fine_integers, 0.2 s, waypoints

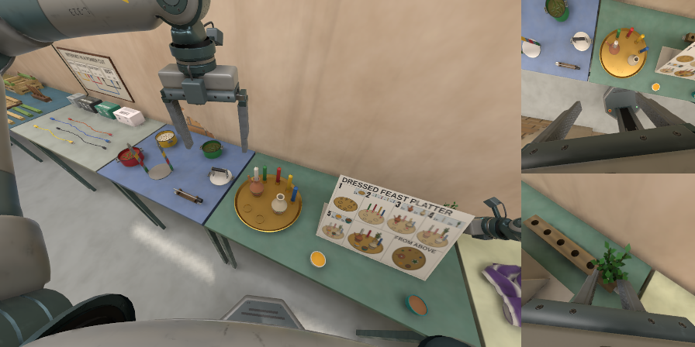R 551 -705 56, 56 10 -82, 18 -98 0, 43. L 455 146 471, 0 0 -100, 0 -100 0, 128. Base. Camera 134 5 740, 66 7 -75, 10 -99 0
55100,-70501,5551,-29336,-2647,-9189,4251,45534,14625,47111,-31400,1,38,12800,0,0,0

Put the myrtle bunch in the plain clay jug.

55071,-70529,5544,-29321,-2640,-9255,4251,45471,14636,47134,-31413,-4,18,12800,-20,1,3
